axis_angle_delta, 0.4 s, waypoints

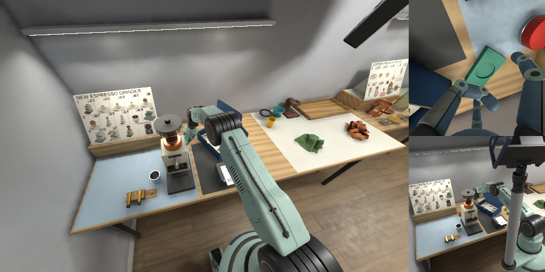R 706 101 845, 20 16 -97, 73 63 26, 103, tips 0 26 96, 65 38 147, -66 38 146. Base. Camera 47 187 1557, 66 -20 -72, -29 -96 0

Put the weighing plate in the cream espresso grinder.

position: -0.4 0.2 -3.0; rotation: 0.32 0.16 -0.93 2.0; gripper: 10.3; thumb: 0.0 0.2 0.2; index: 0.0 0.0 0.0; middle: 0.1 -0.1 0.0
base: 0.0 0.0 0.0
